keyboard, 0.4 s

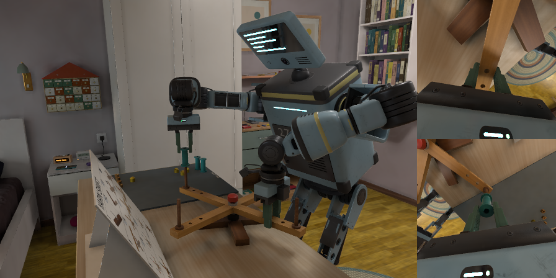R -92 271 1065, -1 100 2, -99 -1 -10, 29. L 168 422 809, 0 100 0, 70 -1 72, 32. Base. Camera 482, -1 22 98, 100 3 0

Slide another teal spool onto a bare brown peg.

R> d1 f7 x8 L> x9
